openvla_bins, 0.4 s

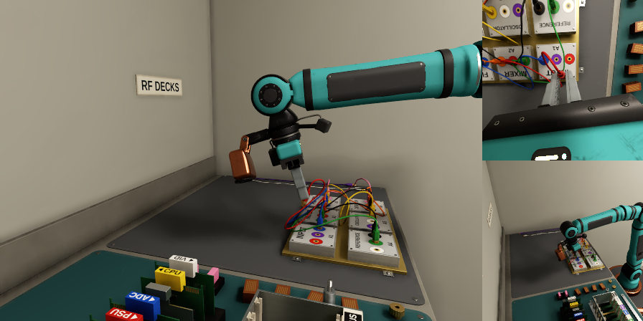R 138 71 687, 31 94 13, -16 19 -97, 12. Base. Camera 342, -1 -98 -19

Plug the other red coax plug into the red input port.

134 132 121 128 85 91 1 128 128 128
